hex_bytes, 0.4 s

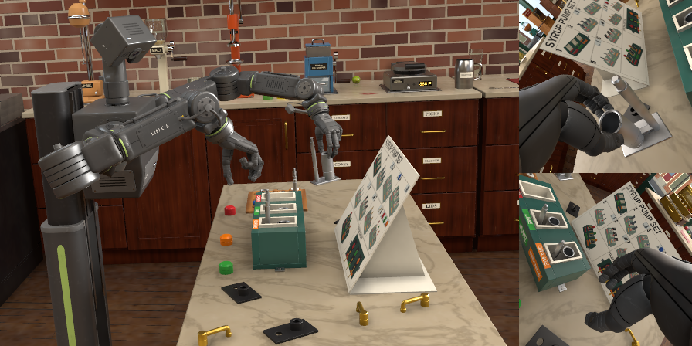R -59 395 1495, 0 100 1, 86 0 50, 41, tips 13 12 105, 20 66 106, 5 66 105, -8 34 55, -18 32 50. L 175 463 1987, 1 100 -3, -48 3 88, 27, tips 14 -19 104, 20 -60 105, 5 -58 105, -9 -36 47, -18 -35 43. Base. Camera 1448, -1 25 97, 100 5 0

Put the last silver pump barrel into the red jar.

8008008008008008007B0800800800800800800800800800800800800800800800AEB72976982782398CDA07F18017F4800800800800800800800800800800800800800800800
